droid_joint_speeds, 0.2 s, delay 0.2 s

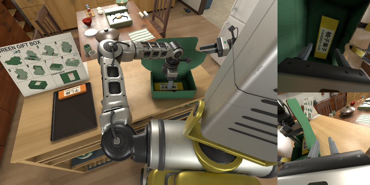R joints 71 38 -61 59 134 -69 -73, 598 -143 185, 16 93 -34, 98 -17 -2, 30. L joints 105 18 -110 91 104 -75 -17, 452 42 86, 1 0 -100, -100 -7 -1, 74. Torso joints 395. Base. Camera -43 149 662, 58 8 -81, 7 -100 -5

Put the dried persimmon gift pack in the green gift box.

[-0.01, 0.01, 0.01, 0.00, 0.01, 0.00, -0.01, 0.72, 0.12, 0.71, -0.11, 0.40, -0.10, -0.05, -0.31, 0.33, 0.003, 0.000, 0.000, 0.00]
